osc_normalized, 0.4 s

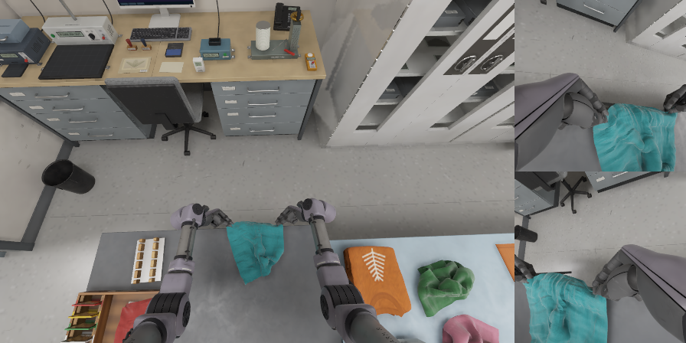R 378 -105 816, -46 76 -46, 71 0 -71, 0, tips 14 41 125, 21 50 125, 5 48 126, -12 43 56, -28 39 51. L 377 114 815, -43 -79 -44, -71 0 71, 0, tips 14 -40 125, 20 -47 125, 5 -50 127, -12 -42 56, -28 -39 51. Base. Camera 220 -2 1731, 41 -1 -91, -3 -100 0

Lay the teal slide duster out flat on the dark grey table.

[-0.005, 0.000, 0.024, -0.001, -0.028, 0.000, 1.00, 0.000, 0.000, 0.000, 0.000, 0.000, 0.000, 0.000, 0.000, 0.000, 0.000, 0.000, 0.000, 0.000, 0.000, 0.000, -0.002, 0.000, 0.021, -0.001, -0.021, 0.000, 1.00, 0.000, 0.000, 0.000, 0.000, 0.000, 0.000, 0.000, 0.000, 0.000, 0.000, 0.000, 0.000, -0.003, -0.013, -0.005, 0.000, 0.000, 0.000]
